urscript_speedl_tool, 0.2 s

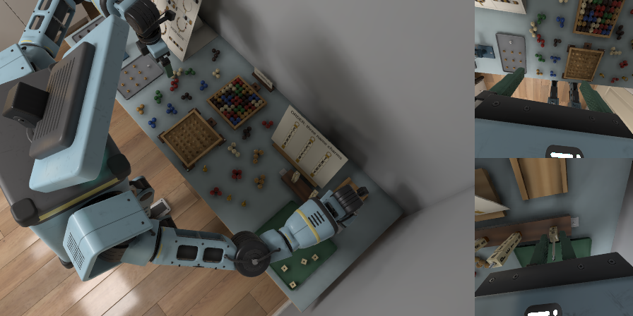R 270 1241 232, 0 100 0, 71 0 -71, 23. L -277 1018 685, 0 100 0, 58 0 -82, 110. Base. Camera 1310, -3 94 33, 100 3 0

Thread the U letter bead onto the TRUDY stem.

speedl(in_tool([-0.137, 0.007, -0.060, -0.01, 0.00, -0.09]), a=5) # right
rq_move(202) # right
speedl(in_tool([0.000, 0.000, 0.000, 0.00, 0.00, 0.00]), a=5) # left
rq_move(0) # left
set_base([0.000, 0.000, 0.00])
